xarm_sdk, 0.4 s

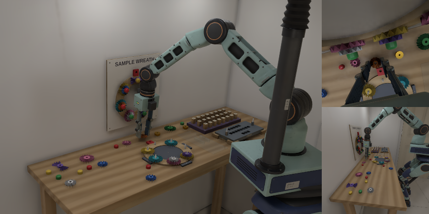R 532 347 824, 9 4 -100, 36 -93 0, 37. Base. Camera -856 788 1490, 88 -33 -35, -33 -94 5
arm.set_servo_cartesian([531.8, 347.1, 824.2, -179.8, -5.6, 21.1])
arm.set_gripper_position(228)
base.move(0.0, 0.0, 0.0)

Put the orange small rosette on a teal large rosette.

arm.set_servo_cartesian([467.7, 348.1, 854.7, -179.8, -5.4, 21.1])
arm.set_gripper_position(199)
